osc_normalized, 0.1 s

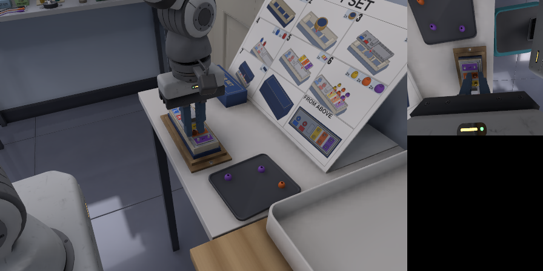R 412 101 57, 0 0 -100, -100 5 0, 15. Camera 225 -323 417, 34 69 -64, 89 -46 -2

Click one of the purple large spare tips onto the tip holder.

[0.013, -0.100, 0.009, -0.001, 0.002, -0.014, 0.62]
